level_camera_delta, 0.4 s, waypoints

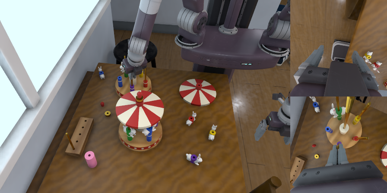R -60 677 767, -15 94 30, 90 0 44, 7. L 469 702 447, 0 100 0, -99 0 16, 94. Base. Camera 829, 0 73 68, 100 0 0

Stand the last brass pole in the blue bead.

R501497499500500499513 L500500500 B500500500
